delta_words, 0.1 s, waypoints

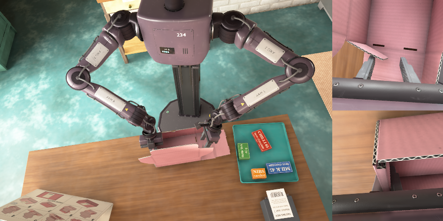R -206 1181 386, 5 88 -47, 99 0 11, 9. L 47 1163 428, -34 90 -27, -17 22 96, 50. Base. Camera 1207, -11 88 47, 99 12 0

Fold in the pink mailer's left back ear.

R right 1 tipnear 1 close 9 L left 30 tipnear 3 ccw 2 tipright 8 close 1 B500500500
